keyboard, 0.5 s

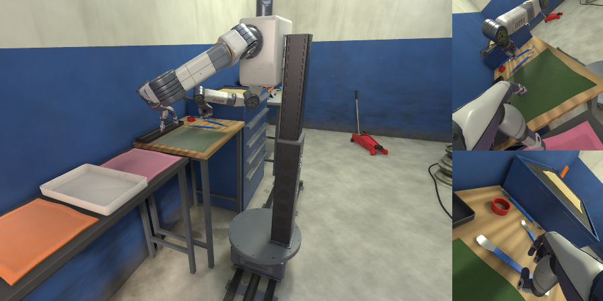R -158 455 1500, 0 100 0, 22 0 97, 15, tips 17 25 106, 18 67 108, 6 43 74, -10 40 66, -22 39 59. L -301 376 1151, 0 100 0, -40 0 -92, 96, tips 15 12 123, 23 -106 124, 6 -106 125, -10 -40 66, -21 -39 60. Base. Camera 1343, -1 41 91, 100 3 0

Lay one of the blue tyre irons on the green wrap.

R> a2 f8 s3 e3 x1 thumb 0 1 0 index -1 2 0 middle 1 0 0 little 1 0 1
